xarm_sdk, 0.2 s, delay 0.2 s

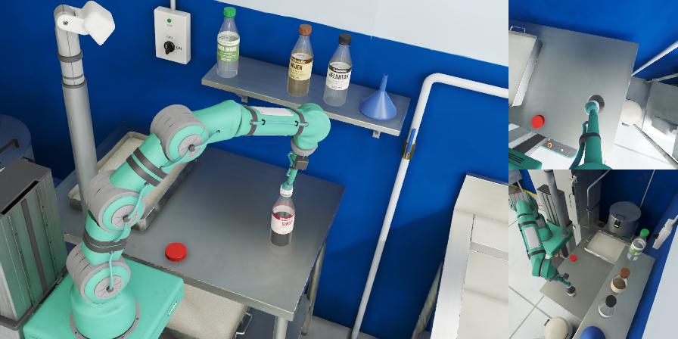R 351 537 207, -17 19 -97, 90 43 -8, 40. Camera 664 -752 1365, -24 73 -64, 93 36 6
arm.set_servo_cartesian([351.2, 537.0, 206.9, -175.6, -14.2, 114.2])
arm.set_gripper_position(850)

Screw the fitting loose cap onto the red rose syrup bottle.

arm.set_servo_cartesian([339.6, 539.5, 197.2, -165.5, -25.7, 111.6])
